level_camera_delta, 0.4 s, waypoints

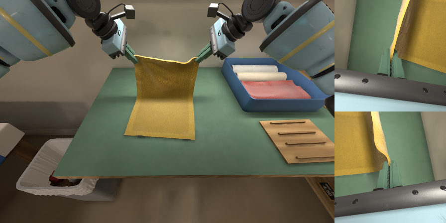R 122 218 469, -53 78 32, 0 -38 92, 2. L -124 219 467, 40 85 35, 0 38 -92, 3. Base. Head 0 48. Camera 412, 0 74 67, 100 0 0

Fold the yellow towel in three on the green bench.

R500516514503500500499 L500516514502500500501 B500500500
